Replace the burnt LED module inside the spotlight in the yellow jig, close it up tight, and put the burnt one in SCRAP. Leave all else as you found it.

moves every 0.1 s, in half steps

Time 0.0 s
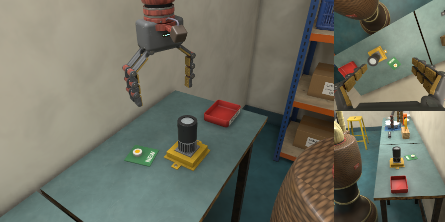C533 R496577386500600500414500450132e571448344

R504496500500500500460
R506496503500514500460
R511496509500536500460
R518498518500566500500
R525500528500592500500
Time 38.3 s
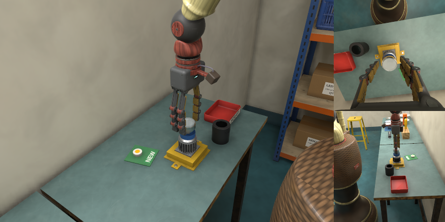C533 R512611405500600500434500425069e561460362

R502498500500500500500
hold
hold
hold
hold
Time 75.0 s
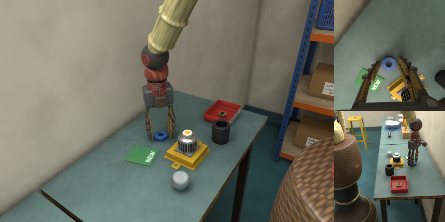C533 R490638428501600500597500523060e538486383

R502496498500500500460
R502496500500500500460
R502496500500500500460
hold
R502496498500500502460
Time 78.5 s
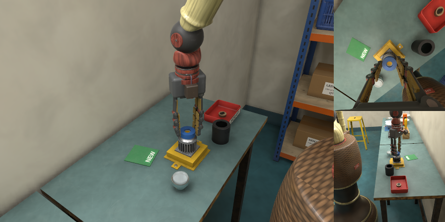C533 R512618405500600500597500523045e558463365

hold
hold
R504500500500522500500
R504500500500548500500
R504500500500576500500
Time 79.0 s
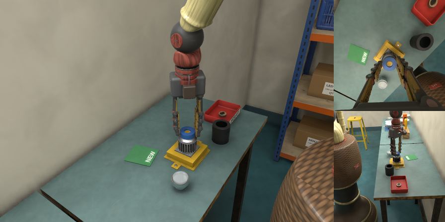C533 R512618405500600500600500501045e557464365

R504500500500596500500
R504500500500606500500
R504500498500608500500
R504500498502608500500
R502500498500608500500
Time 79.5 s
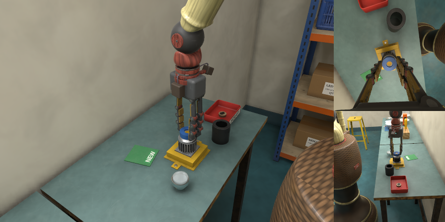C533 R512618405501600500560500420045e558463365

R502500498500608500500
R504500500500610500500
R504500500500610500500
R502500500500608500500
R502500500502608500500
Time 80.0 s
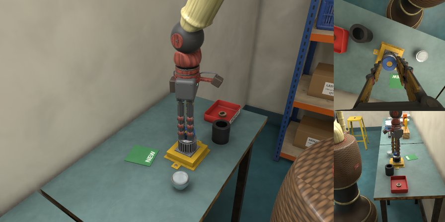C533 R512618405501600499467500406045e557464365

R502500500502610500500
R502500500500610500500
R502500500502608500500
R502500500502608500500
R502500500502608500500
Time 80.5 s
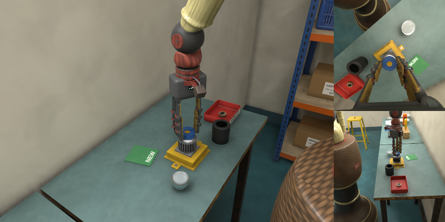C533 R512618405500600499403500474045e557464365

R502500500500610500500
R502500500500610500500
R504498500500608500500
R504498500500608500500
R504498502500608500500
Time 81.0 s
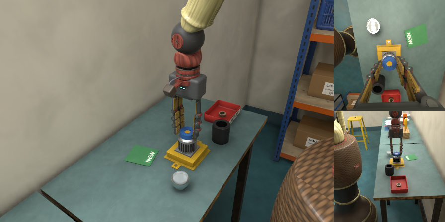C533 R512618405500600500425500566045e558464365

R504498500500608500500
R502498500500608500500
R502498500500604498500
R504498500500586500500
R504498500500562500500
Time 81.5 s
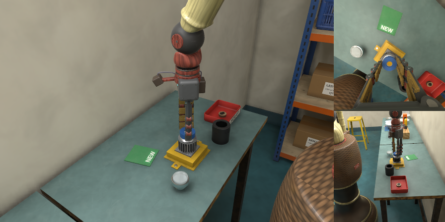C533 R512618405500600500502500600045e558464365

R504498500500534500500
hold
hold
hold
R504498500500500500510
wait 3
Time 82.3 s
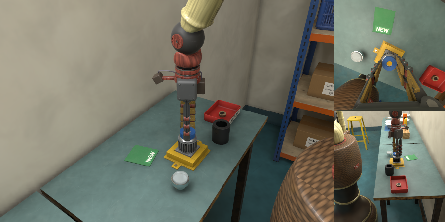C533 R512618405500600500512500599046e558464365

hold
hold
R502496500500488500500
R502498500500466500500
R502498500500438500500
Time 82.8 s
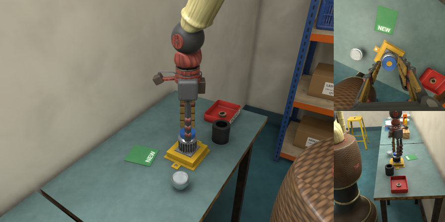C533 R512619405500600500501500600055e557464365

R502496498500412500500
R502496498500396500500
R504496500500390500500
R504498500500390500500
R502496500500390500500
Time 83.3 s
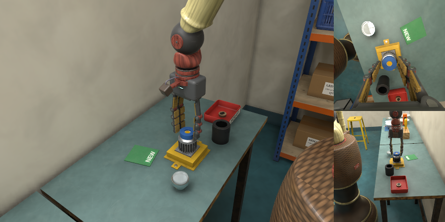C533 R512619405501600500422501563055e557464365

R502496500500390500500
R502496500500390500500
R504498500500400500500
R504498500500422500500
R504498500500450500500
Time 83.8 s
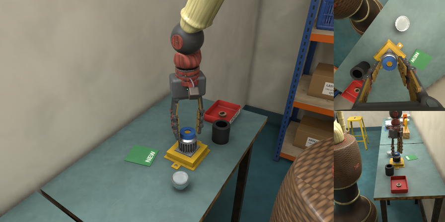C533 R512619405501600500402501478055e557464365

R502496500
hold
hold
hold
R502498498500500500460
R502498498500500500460
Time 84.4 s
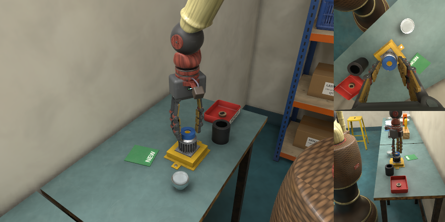C533 R512619405501600500405501469055e557464365

R504496500500500502460
R504496500
hold
R502496498500500500460
R502496500500500500460
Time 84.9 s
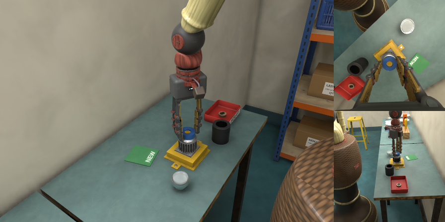C533 R512619405500600500405500469046e557464365

R502496500500500500490
R502496500500510500490
R502496500500528500490
R502496500500550500500
R502496500500572500500
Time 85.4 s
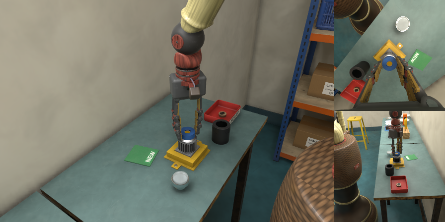C533 R512619405500600500401500488045e557464365

R504496500500588500500
R504498500500592500500
R504498500500588500500
R504498500500580500500
R504496500500572500500
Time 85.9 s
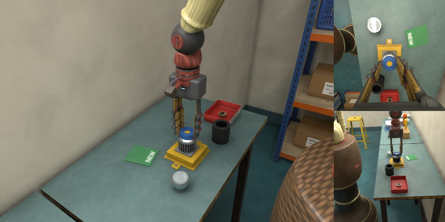C533 R512619405500600500420500560045e557464365

R504498500500564500500
R504498500500556500500
R504498500500550500500
R504496500500544500500
R504496500500538500500
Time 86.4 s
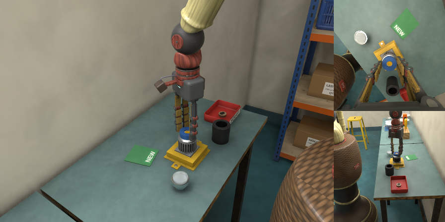C533 R512619405500600500457500590046e557464365

R504496500500526500500
R504496500500514500500
hold
hold
R504496500500504500518
hold
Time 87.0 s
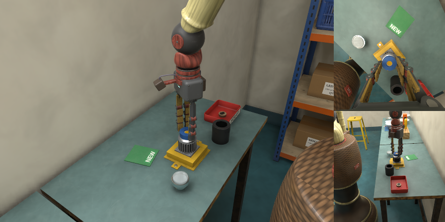C533 R512619405500600500467500595045e557464365

hold
hold
R502498498
hold
R502496500
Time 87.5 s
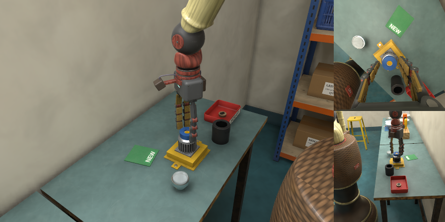C533 R512619405500600500469500595064e557464365

R502488500
R502478500500496500500
R502466496500476500500
R501462492500452500500
R498466478500424500500
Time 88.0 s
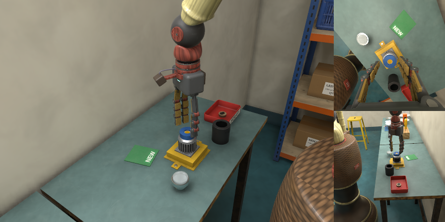C533 R512613405500600500453500588064e560461362

R494474462500402500500
R492486443500390500500
R489496431500388500500
R488506427500388500500
R489512429498388500500
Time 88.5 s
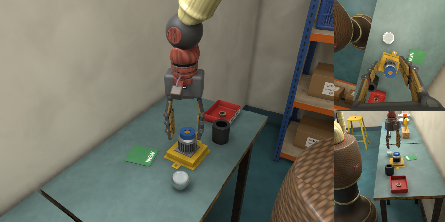C533 R509611390500600501401500512064e561458354

R487518431498388500500
R489526435498388500500
R492532443498388500500
R493536454498392500500
R495534468498412502500
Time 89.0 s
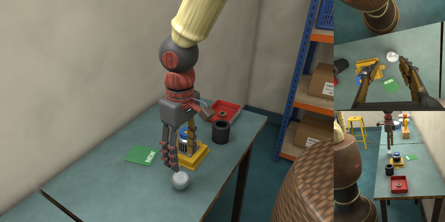C533 R505618375501600500437501422064e555460350

R500530480500436502500
R501522490500464502500
R502512496
R502504500
hold
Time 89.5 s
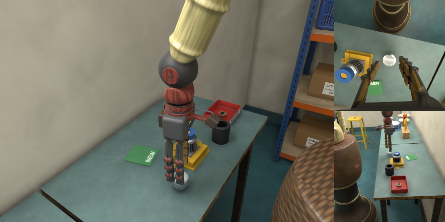C533 R505624372500600500463500407064e551463350

R504498500
hold
hold
R502510500
R502522500
R502532500
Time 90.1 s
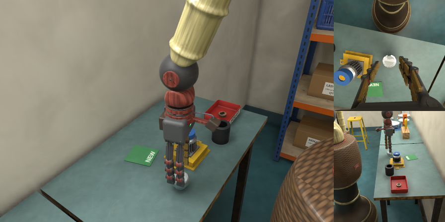C533 R505627372500600500463500407063e550465351

R502532500
R504526498
R504518498
hold
R502500500
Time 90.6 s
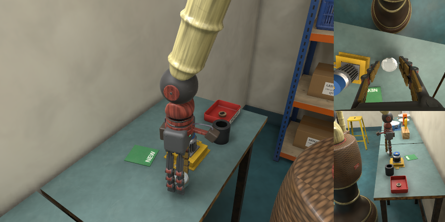C533 R505634372500600500463500407064e545469353

hold
hold
hold
R502496500500500500482
hold
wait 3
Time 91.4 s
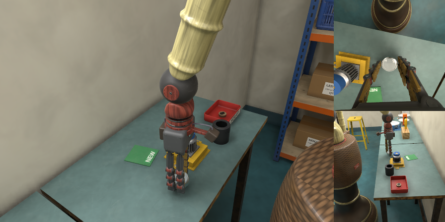C533 R505634372500600500463500407051e545469353

hold
R504494500
R504486500
R502470500
R503446506
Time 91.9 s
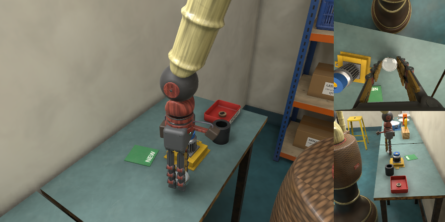C533 R505631372500600500463500407048e547468352

R506424515
R510410533
R513408551
R515416569
R518430579
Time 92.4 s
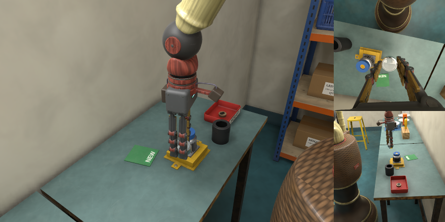C533 R507610382499600500463499407048e561457350

R519448588
R522466594
R521494584
R515518565
R512530535
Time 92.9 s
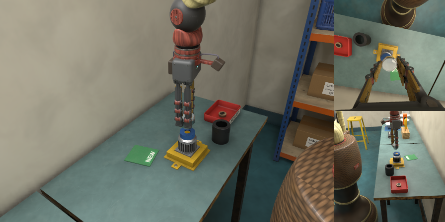C533 R512605403500600499463499407048e564457358

R506526515
R504514502
hold
hold
hold
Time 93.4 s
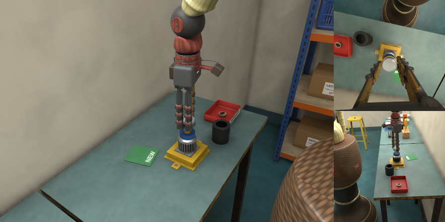C533 R512609405500600500463500407048e562459361

hold
hold
R502498500
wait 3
R502502500
R502508500
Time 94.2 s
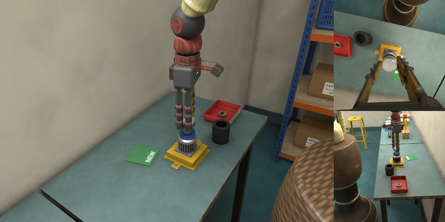C533 R512610405500600500463500407048e562459361

R502510500
R502508500
hold
hold
R502498500500500500525
hold
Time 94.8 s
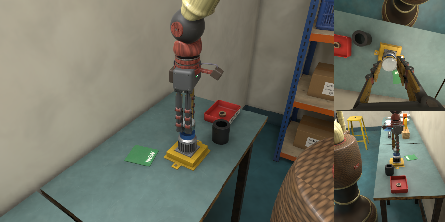C533 R512611405500600500463500407048e561460362

hold
hold
hold
hold
hold
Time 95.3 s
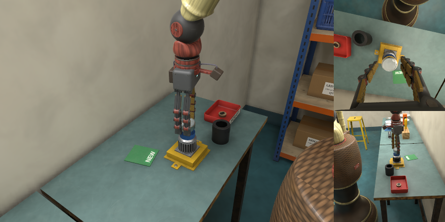C533 R512612405500600500463500407073e561460362

hold
R504496500
R504486500
R504476500500496500500
R502462500500480500500
R506454499500460500500
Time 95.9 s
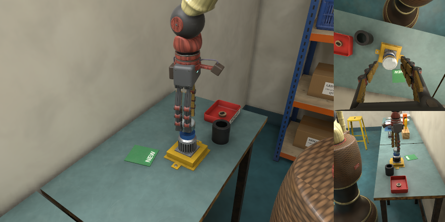C533 R512608405500600500468500405073e563458360

R517456508500434500500
R534468519500412500500
R553482529500404500500
R564490538500402500500
R571502541500402500500
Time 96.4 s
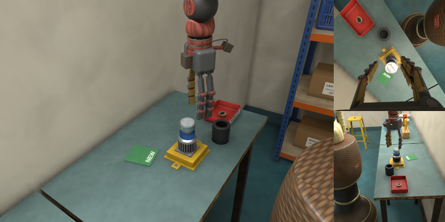C533 R521601411500600500542500409073e570455359

R570514539500402500500
R566526537502402498500
R562534536502400498500
R553542529502400500500
R542548522502404500500
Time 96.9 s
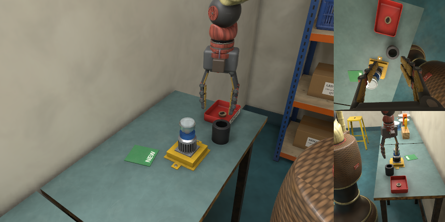C533 R537608421500600499597500476073e574457366

R528548513502422500500
R517540508502444498500
R508528503500470498500
R504518500500488500500
hold
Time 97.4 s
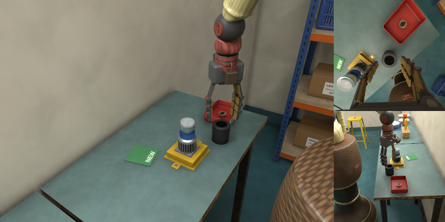C533 R541618423500600499598500520073e572462373

R504500498
hold
R502498500
hold
hold
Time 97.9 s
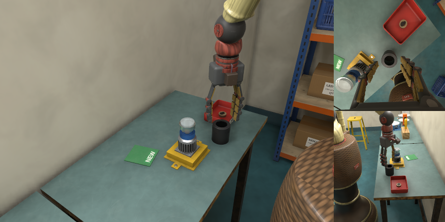C533 R541619423500600499598500520073e571462373

hold
hold
R502508500
R502524500
R502540500
R502550500
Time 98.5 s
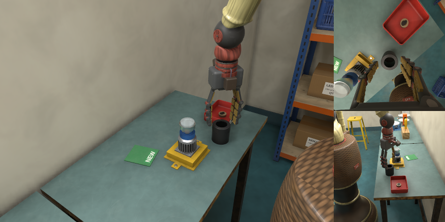C533 R541623423500600499598500520073e570465376

R504548498
R504538498
R502524500
R504516498
R502508500
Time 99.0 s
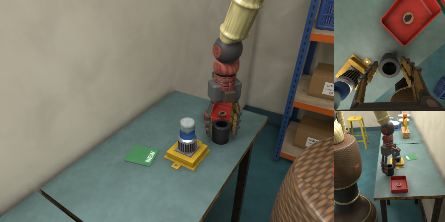C533 R541633423500600499598500520073e566471382

hold
hold
hold
R504496498500500500460
R504496500500500500460
R502496500500500500460
